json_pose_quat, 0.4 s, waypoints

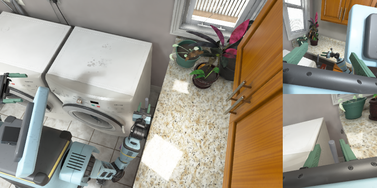R 481 -447 1052, 98 5 -21, 5 -100 0, 50. L 257 68 1473, 31 -95 -7, -95 -31 -8, 110. Camera 12 -572 2226, 42 13 -90, 26 -97 -2
{"right": {"position": [0.481, -0.447, 1.052], "rotation": [0.016, -0.777, -0.017, -0.630], "gripper": 0.050}, "left": {"position": [0.257, 0.068, 1.473], "rotation": [0.376, 0.575, -0.453, 0.568], "gripper": 0.110}}

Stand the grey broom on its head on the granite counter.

{"right": {"position": [0.478, -0.446, 1.042], "rotation": [0.016, -0.775, -0.016, -0.631]}}
